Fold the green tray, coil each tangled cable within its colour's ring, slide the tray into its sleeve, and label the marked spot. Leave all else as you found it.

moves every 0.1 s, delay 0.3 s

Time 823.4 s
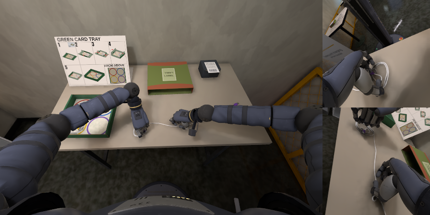C554 R524665337500600500414500551003t518534606i518560608m506544575r490540566l478539560e608579294 L471660331499600505472495596029t516484607i516422608m506457574r490460566l479461559e415596300 E500554

hold
R500497500500503500500t500498500i499504501
R500489499500509500500
R505486500500517500500i500502500
R515489501500525500500i500499499
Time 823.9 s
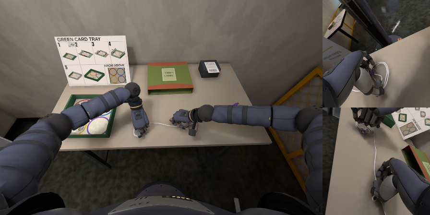C554 R524665337500600500414500551003t518534606i518560608m506544575r490540566l478539560e608579294 L471660331499600505472495596029t516484607i516422608m506457574r490460566l479461559e415596300 E500554

R526494503500529500500e515512476
R535497504500529500500e516507476
R538500505500526500500e515503478
R538504506500523500500
R529509505501517500500
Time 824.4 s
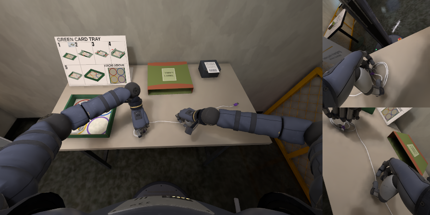C554 R534660338500600500444500583006t517532606i518562608m506544575r490540566l478539560e615585283 L471660331499600505472495596029t516484607i516422608m506457574r490460566l479461559e415596300 E500554

R515515502
R503514501500502500500
hold
R499501500
hold
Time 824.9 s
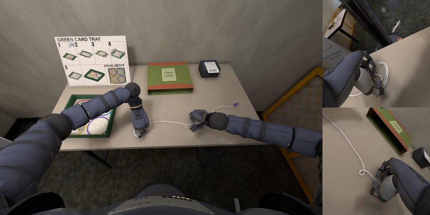C554 R546665340500600501466499594006t517532606i518562608m506544575r490540566l478539560e619587277 L471660331499600505472495596029t516484607i516422608m506457574r490460566l479461559e415596300 E500554

hold
Rt500501500i500499500
Rt501504499i501497499m500500497r500500498l501500498
Ri501496498r500500497
Rm500500497r500500497l501500497
Rt500502499m500500497r500500497l501500497
Ri500499500m500500497r500500497
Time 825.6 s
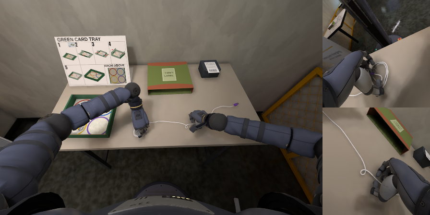C554 R546666340500600500467500594002t518535606i519560607m507544572r490540564l479539558e618588276 L471661331499600505472495596029t516484607i516422608m506457574r490460566l479461559e415596300 E500554

Rt499498501i499501502m500500504r500500503l500500503
R499500500500496500500i499502502m500499504r500501504l500500503 L500500502500506500500
R497500500500490500500 L500500505500516500500
R495500500500485500500m500500501r500500501l500500501 L500503507500524500500
R495500499500484500500i500501501l500500501 L500507508500526500500
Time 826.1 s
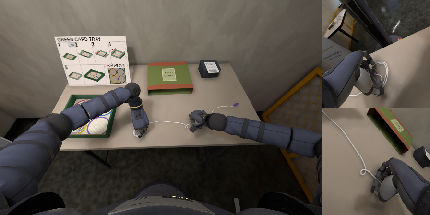C554 R546666340500600500465499594001t518535606i518559607m507543573r490540565l479539558e618587277 L471661331499600505475495597029t516484607i516422608m506457574r490460566l479461559e416596301 E500554

R496500499500490500500 L500506505500517501500
hold
L499500500500501500500
hold
hold
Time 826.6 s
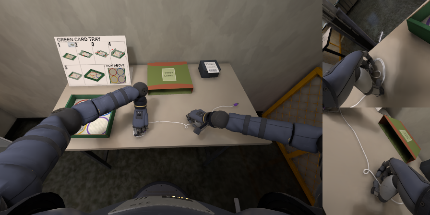C554 R544666340500600501447499585003t517534606i518560608m507543574r490540566l479539559e618584279 L471663334500600505507495600029t516484607i516422608m506457574r490460566l479461559e422594304 E500554

R498501500500492500500 L500507501500502500500
R495501499499483500500 L499512501
R494501499499481500500 L500510500500488500500
R494501499500483500500 L500504500500470500500
R494501499500484500500i499501501 L498504499499456500500t500501500
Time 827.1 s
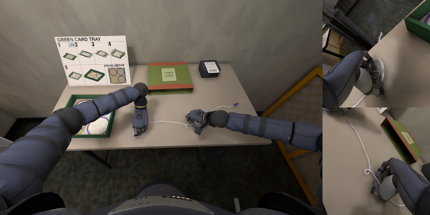C554 R543666340500600500438500578003t517534606i518560608m507543574r490540566l479539559e618582281 L471665334500600505509495599029t516484607i516422608m506457574r490460566l479461559e424595305 E500554

R494501499499484500500 L496504499499448500500
R493501498499483500500 L498503499500446500500i499499501e464511473
R494501499500484499500e488479522 L498503498500446500500
R497501500500490499500e491485515 L499502498500448499500t502501500i499498501
L498502499500451499500
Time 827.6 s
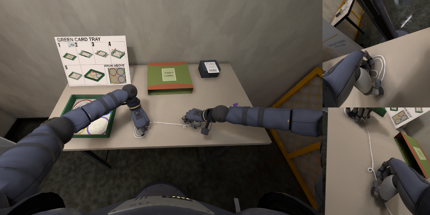C554 R540666339499600500419500558002t517534606i518560608m507543574r490540566l479539559e616575288 L471665334497600504446495584028t515483607i517423607m506457574r490460566l479461559e416599298 E500554

L498503499500454500500i499497501
L499503498500458500500
L499502498500461499500t502501500i499497502
L498502498500464499500
L498503498500466500500i499498502
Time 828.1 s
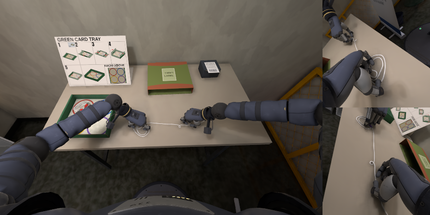C554 R539666339500600500412500548002t517534606i518560608m507543574r490540566l479539559e613569294 L470665334495600501401495512029t515484607i516423606m506457574r490460566l479461559e399602283 E500554

L499503498500468500500
L498503499500468500500
L498503499500468500500
L498503499499466501500
L499503498499463501500
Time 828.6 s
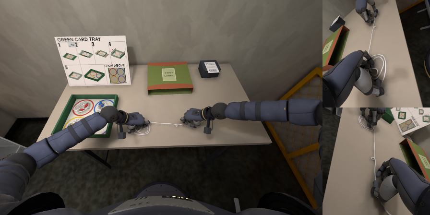C554 R539666339500600500412500548003t517534606i518560608m507543574r490540566l479539559e613569294 L470665333497600498412496452029t516484607i516422607m506457574r490460566l479461559e392605272 E500554

L498503498500458501500
L498503498500454501500t500501500
L498504498500449501500
L498504497499446501500
L498503496499450501500
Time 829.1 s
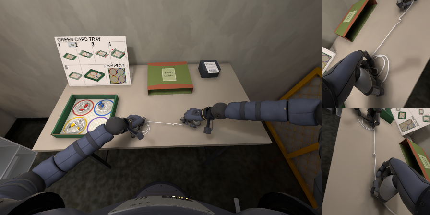C554 R539666339500600500412500548002t517534606i518560608m507543574r490540566l479539559e613569294 L470665332499600496461496408029t517484607i516422607m506457574r490460566l479461559e399615260 E500554

L499502497499459501500
Ri499501501 L500495497499476501500e527507500
L500487498500494501500e505500504
L499484501500520501500t500499500i500501500e477492506
L499487502500541500500t499499500i500502499e454484509
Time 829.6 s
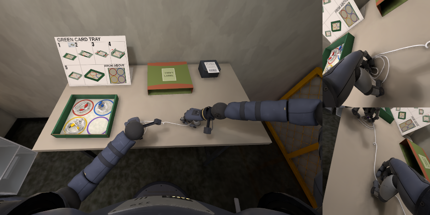C554 R539666339500600500412500548003t517534606i518560608m507543574r490540566l479539559e613569294 L470665330503600496540495409030t516485607i516421608m506457574r490460566l479461559e423629250 E500554

L499492502500553500500e442475512
L499497501499556500500e443469517
L499499501499556499500
L500499501500554499500
Ri499502502 L500499501500550498500
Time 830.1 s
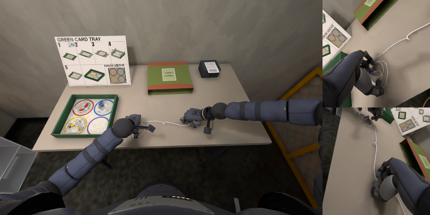C554 R539666339500600500412500548002t517534606i518560608m507543574r490540566l479539559e613569294 L470659331498600496484495401029t516484607i516422608m506457574r490460566l479461559e410623254 E500554

L500499501500546498500
L500499502500543499500
L501500501499543499500
Ri499502501 L501500501499545499500
L501500501500547499500
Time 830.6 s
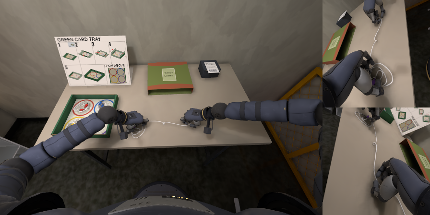C554 R539666339500600500412500548002t517534606i518560608m507543574r490540566l479539559e613569294 L470659331495600499409495460029t516484607i516422608m506457574r490460566l479461559e391604271 E500554

L502500500500551500500
L502500500500555500500
L501500500500556500500
L501501500499555500500
L501502500499550500500
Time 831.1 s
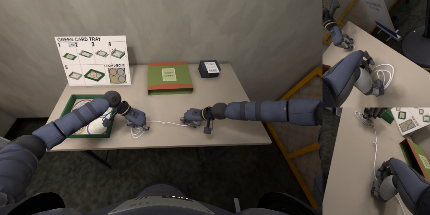C554 R539666339500600500412500548002t517534606i518560608m507543574r490540566l479539559e613569294 L471659331496600502412495547029t516484607i516422608m506457574r490460566l479461559e401600287 E500554

L500502500500541500500
L500502500500524501500
Ri499502501 L500501500500509501500
hold
hold
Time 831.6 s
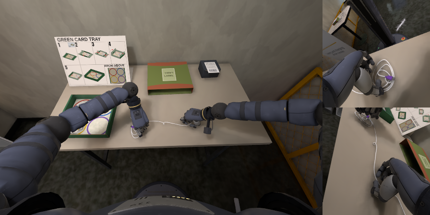C554 R539666339500600500412500548003t517534606i518560608m507543574r490540566l479539559e613569294 L471660331499600504471496595029t516484607i516422608m506457574r490460566l479461559e415597299 E500554

L497501503500512500500
Ri499502502 L495501505500524500500
L494504507500531500500
L493509507500531500500
R497501500500500500500 L495513505500520500500
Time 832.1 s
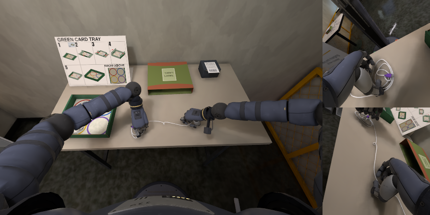C554 R539666339500600500412500548003t517534606i518560608m507543574r490540566l479539559e613569294 L470660332500600504489496599029t516484607i516422608m506457574r490460566l479461559e418596302 E500554

R493501500 L499515502500505500500
R490501500500499500500 L500511500500485500500
R490501500 L501504499501469500500
R490502500 L501503499501456500500
R490502500500499500500 L501503499500448500500t502501500e472510480
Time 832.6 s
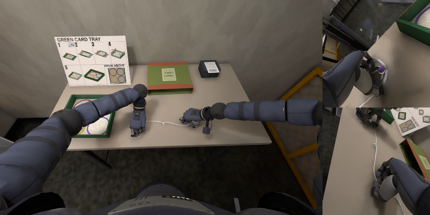C554 R537666339500600500412500547003t517534606i518560608m507543574r490540566l479539559e612569295 L468665334500600504510496599029t515484607i516422607m506457574r490460566l479461559e422596303 E500554

R490501500 L501503500500445500500
R491501501 L501503500500446500500i499498501
R491501501 L501503499500447500500
R491502500500499500500i499502501 L500503499500449500500i499497502
R490502500 L500503499500453500500
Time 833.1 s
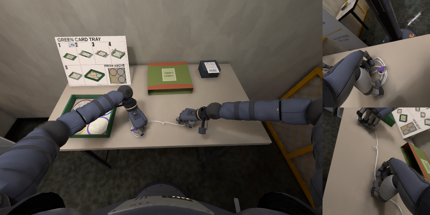C554 R532666339500600500411500546003t517534606i518560608m507543574r490540566l479539559e610571297 L469665334497600503430496571028t515484607i516424607m506457574r490460566l479461559e409601293 E500554

R491501501 L500503500501456500500e476504471
R494501501 L500503500501459500500t502500500
L500503500500462500500
L500504500500464500500
L499504500500466500500
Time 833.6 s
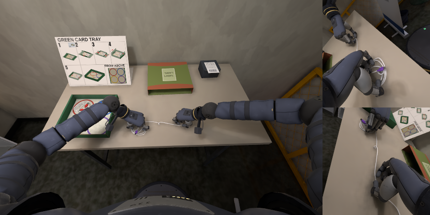C554 R528666339500600500411500545003t517534606i518560608m507543574r490540566l479539559e608572298 L469665333495600500400495504029t516484607i516423607m506457574r490460566l479461559e397604280 E500554

L498503500500467500500i499497502
L499504500499468501500
L499504500499466501500t500501500
L499504500500463501500i498498502
L498504499500460501500
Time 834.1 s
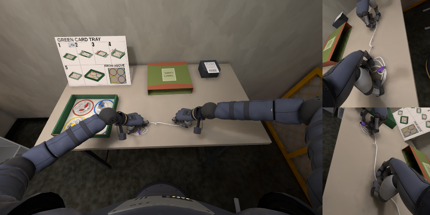C554 R528666339500600500411499545003t517534606i518560608m507543574r490540566l479539559e607573298 L469665332497600498416496446029t517484607i516422608m506457574r490460566l479461559e392607269 E500554

Ri499501500 L498504499499456501500
Ri500501500 L498504499499451501500i499499501
L498504498499447501500
R500501501 L498504498499450501500
L498503497499459501500i499500501
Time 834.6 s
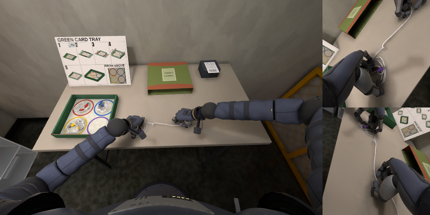C554 R528666339500600500411499545003t517534606i518561608m507543574r490540566l479539559e607573298 L470665332499600496470496405030t516484607i516421608m506457574r490460566l479461559e401618257 E500554

L499496497499475501500t499500500
L499488497499494500500
Ri499500501 L499484501499518500500
L498487502500538500500i500501499e454484512
L499492502500550500500
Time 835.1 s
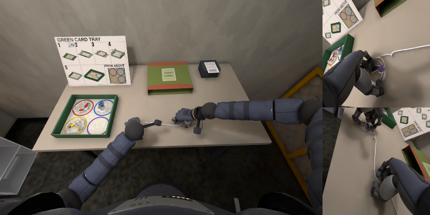C554 R528666339500600500411499545003t517534606i518560607m507543574r490540566l479539559e607573298 L471663330502600496533496406030t516484607i516421609m506457574r490460566l479461559e424629249 E500554

L499496502500554499500
L500498502499554499500
L500499501500552499500
L500499501500548499500
L500500501500544499500
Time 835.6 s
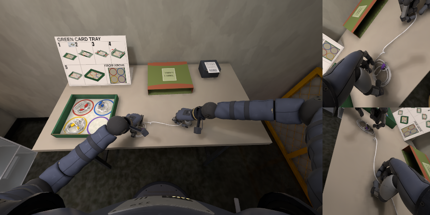C554 R528665339500600500411500545003t517534606i518560608m507543574r490540566l479539559e608572298 L470659331497600496460495409029t515484607i516422608m506457574r490460566l479461559e404620256 E500554

L501500501499543499500
L501500501499543499500
L501499501499545499500
L501499500499547499500
L501499500500551499500
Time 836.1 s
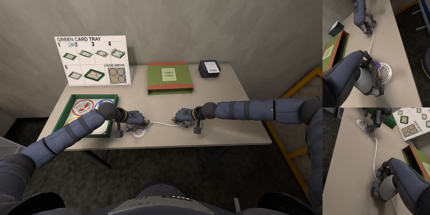C554 R528665339500600500411500545003t517534606i518560608m507543574r490540566l479539559e608573298 L470659331495600499403494478029t515484607i516422608m506457574r490460566l479461559e393604274 E500554

L501500500500554499500
L501501500500555500500
L501501500500554500500
Ri499500501 L501502500500548500500
L501503500500539501500
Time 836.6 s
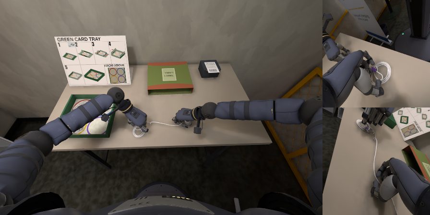C554 R528665339500600500411500545003t517534606i518560608m507543574r490540566l479539559e608573298 L471659331497600503418496557029t515484607i516422608m506457574r490460566l479461559e402601287 E500554

L500502500500523501500
L500501500500509500500
hold
hold
L501500503500510500500
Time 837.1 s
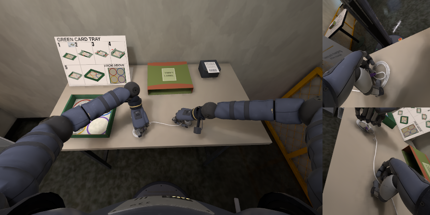C554 R528665339499600500411499545002t517534606i518560608m507543574r490540566l479539559e608572298 L471660331499600504472496596029t515484607i516422608m506457574r490460566l479461559e415597299 E500554

L502501505500521500500
Ri499501501 L503505507500526501500
R500501500 L503510506500524501500
R497501500 L502514504500515500500
R494501500 L500514501500503500500
